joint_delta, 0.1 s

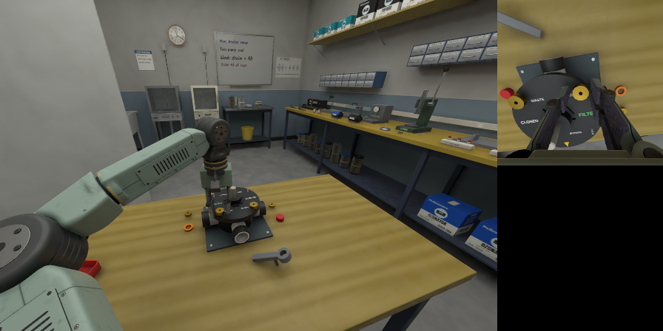R joints -32 108 70 98 68 106 129, 665 -164 115, 0 0 -100, 36 93 0, 35. Torso joints 567. Base. Camera 238 -42 469, 80 -42 -43, -46 -89 0

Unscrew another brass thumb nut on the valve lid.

R503491491500506511736500 T499 B500500500
